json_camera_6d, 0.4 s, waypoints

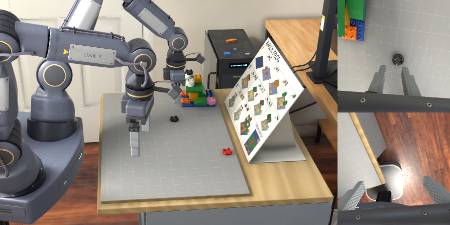R -69 65 1404, -1 87 49, -17 48 -86, 110. L 24 -53 2006, -1 87 50, 14 49 -86, 29. Base. Camera 1031, 1 -87 -49
{"right": {"position": [-0.069, 0.065, 1.404], "rotation": [0.985, 0.092, -0.145, -0.172, 0.479, -0.861], "gripper": 0.110}, "left": {"position": [0.024, -0.053, 2.006], "rotation": [0.991, -0.057, 0.124, 0.136, 0.493, -0.859], "gripper": 0.029}, "base": [0.000, 0.000, 0.000]}

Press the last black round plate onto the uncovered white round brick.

{"right": {"position": [-0.069, 0.065, 1.405], "rotation": [0.985, 0.092, -0.145, -0.172, 0.479, -0.861], "gripper": 0.110}, "left": {"position": [0.020, -0.013, 2.015], "rotation": [0.987, -0.066, 0.146, 0.160, 0.483, -0.861], "gripper": 0.029}, "base": [0.000, 0.000, -0.001]}
